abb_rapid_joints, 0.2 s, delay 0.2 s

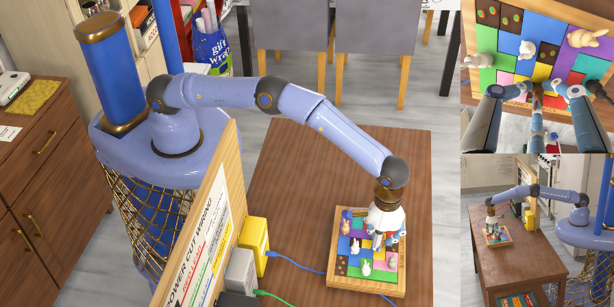R joints -13 71 -18 46 17 66 -100, 688 71 53, -2 -1 -100, -16 99 -1, 19, tips 0 -17 145, 15 9 146, -15 9 145. Torso joints 567. Base. Camera 978 -703 1122, -52 52 -68, 77 63 -11
MoveAbsJ [-13.3,70.6,-17.6,45.9,17.5,66.4,-99.5], vmax, fine, tool0;
g_MoveTo 18.8;
Set_thumb [0.0,-16.8,144.9];
Set_index [15.4,9.0,145.8];
Set_middle [-15.3,8.8,145.3];
Set_torso [567.4];
Set_base [0.0,0.0,0.0];

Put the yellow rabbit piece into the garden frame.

MoveAbsJ [-13.3,69.4,-17.6,46.0,17.2,67.5,-99.4], vmax, fine, tool0;
g_MoveTo 33.7;
Set_thumb [0.0,-24.5,146.2];
Set_index [21.4,12.5,145.9];
Set_middle [-21.5,12.9,146.2];
Set_base [0.0,-0.1,0.0];
